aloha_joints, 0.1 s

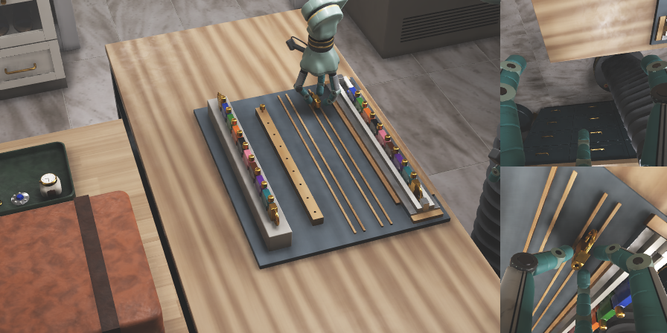R joints 83 85 -94 104 -122 94 12, 369 -522 931, 0 0 -100, -93 37 0, 31, tips 0 -23 147, 20 11 147, -20 12 146. L joints 112 30 -92 87 -115 124 -75, 520 152 1175, 0 0 -100, 0 -100 0, 142, tips 0 82 147, 71 -41 147, -71 -41 147. Torso joints 411. Base. Camera 1487 592 2136, -46 -57 -67, -77 64 -2
[1.947, 0.520, -1.597, 1.522, -2.009, 2.167, -1.302, 1.00, 0.000, 0.082, 0.147, 0.071, -0.041, 0.147, -0.071, -0.041, 0.147, 1.443, 1.492, -1.647, 1.809, -2.125, 1.648, 0.212, 0.22, 0.000, -0.023, 0.147, 0.020, 0.011, 0.147, -0.020, 0.012, 0.146, 0.411, 0.000, 0.000, 0.000]

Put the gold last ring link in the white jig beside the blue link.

[1.947, 0.521, -1.597, 1.523, -2.009, 2.167, -1.302, 1.00, 0.000, 0.082, 0.147, 0.071, -0.041, 0.147, -0.071, -0.041, 0.147, 1.430, 1.490, -1.651, 1.806, -2.121, 1.624, 0.224, 0.22, 0.000, -0.023, 0.146, 0.020, 0.012, 0.147, -0.020, 0.012, 0.147, 0.411, 0.000, 0.000, 0.000]
